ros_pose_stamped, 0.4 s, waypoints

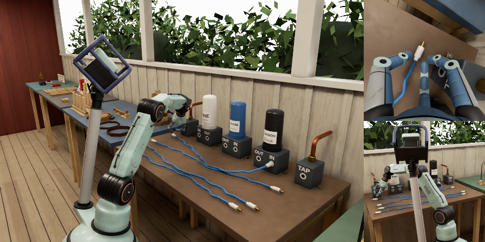R 568 361 53, 15 50 -85, 98 -17 8, 19, tips 0 -36 147, 12 7 147, -2 1 143. Base. Camera -387 -959 607, 58 76 -29, 79 -61 -2
pose: {position: {x: 0.5677, y: 0.3605, z: 0.0525}, orientation: {x: -0.730, y: -0.628, z: -0.230, w: 0.144}}
gripper: {position: 0.0191}
thumb: {thumb_x: 0.0000, thumb_y: -0.0362, thumb_z: 0.1470}
index: {index_x: 0.0122, index_y: 0.0067, index_z: 0.1467}
middle: {middle_x: -0.0021, middle_y: 0.0013, middle_z: 0.1427}
base: {forward: 0.0000, left: 0.0000, turn_left: 0.000}

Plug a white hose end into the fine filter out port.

pose: {position: {x: 0.5706, y: 0.3571, z: 0.0173}, orientation: {x: -0.728, y: -0.629, z: -0.231, w: 0.149}}
gripper: {position: 0.0197}
thumb: {thumb_x: 0.0000, thumb_y: -0.0351, thumb_z: 0.1460}
index: {index_x: 0.0122, index_y: 0.0068, index_z: 0.1467}
middle: {middle_x: -0.0022, middle_y: 0.0017, middle_z: 0.1431}
base: {forward: 0.0001, left: 0.0000, turn_left: 0.000}
